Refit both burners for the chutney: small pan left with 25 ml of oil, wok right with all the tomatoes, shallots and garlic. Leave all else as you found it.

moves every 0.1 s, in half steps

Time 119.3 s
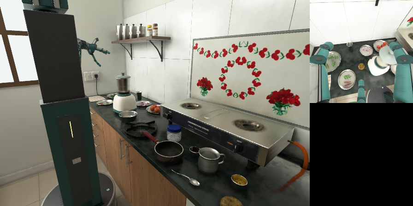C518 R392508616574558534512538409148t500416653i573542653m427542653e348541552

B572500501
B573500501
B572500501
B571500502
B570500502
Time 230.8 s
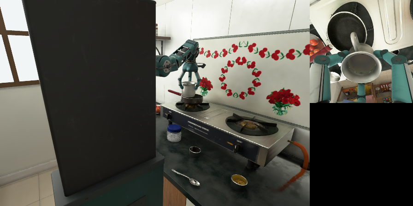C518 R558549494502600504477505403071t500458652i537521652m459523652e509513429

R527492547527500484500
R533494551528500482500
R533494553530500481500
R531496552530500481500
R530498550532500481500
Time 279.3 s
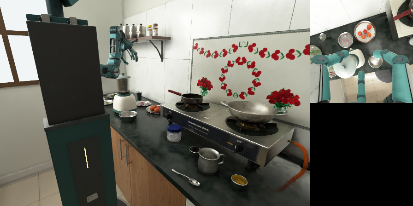C518 R460513566532591524489529405070t500456651i537521651m463522651e431529519

B529500500
B534500500
B539500500
B545500500
B550500500
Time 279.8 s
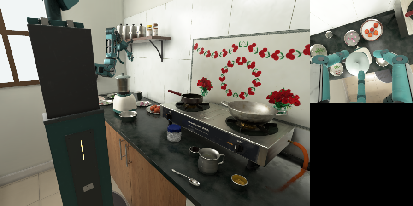C518 R449513581533591524489529405070t500456651i537521651m463522651e420529535

B554500500
B558500500
B561500501
B565500501
B568500500
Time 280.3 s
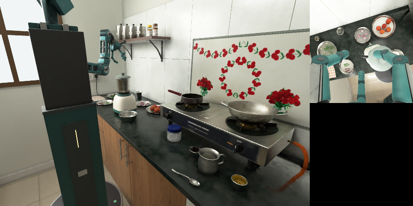C518 R430513607532591524489529405070t500456651i537521651m463522651e401529560

B570500500
B572500500
B574500500
B574500500
B574500501
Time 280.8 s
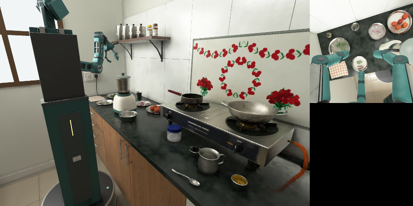C518 R407513639533591524489529405070t500456651i537521651m463522651e379529592

B574500501
B575500500
B573500500
B572500500
B570500500
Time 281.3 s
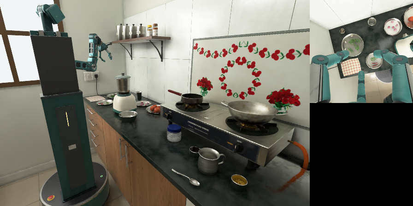C518 R384513672533591524489529405070t500456651i537521651m463522651e355529624

B567500500
B563500501
B561500501
B558500500
B553500500
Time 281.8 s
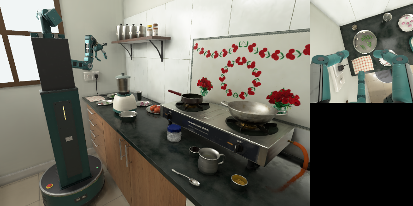C518 R364513699533591524489529405070t500456651i537521651m463522651e335529652

B548500500
B543500500
B539500500
B533500500
B528500500
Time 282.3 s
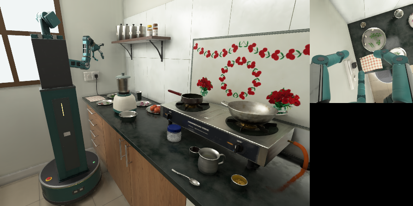C518 R351513718533591524489529405070t500456651i537521651m463522651e322529670

B522500500
B516500500
B509500500
B504500500
hold
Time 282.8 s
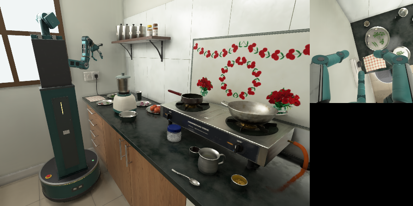C518 R346513724533591524489529405070t500456651i537521651m463522651e318529676

hold
hold
hold
R503524495501500502500
R509552487499500504500
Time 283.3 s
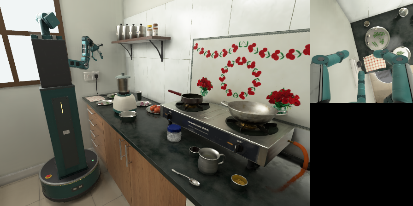C518 R346515723532592524489529405070t500456651i537521651m463522651e318531676

R513578480496500507500
R517594477492500508500
R518604476491500511500
R516604475491502511500
R516606475492502510500
